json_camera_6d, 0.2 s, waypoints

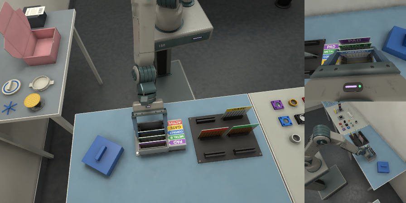R -3 115 711, 12 96 24, -99 12 0, 101. Camera 777, -5 -48 -88
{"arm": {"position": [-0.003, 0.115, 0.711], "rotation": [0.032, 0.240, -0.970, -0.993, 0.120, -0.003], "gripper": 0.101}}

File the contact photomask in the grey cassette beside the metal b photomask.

{"arm": {"position": [-0.003, 0.118, 0.717], "rotation": [0.032, 0.242, -0.970, -0.993, 0.120, -0.003], "gripper": 0.088}}
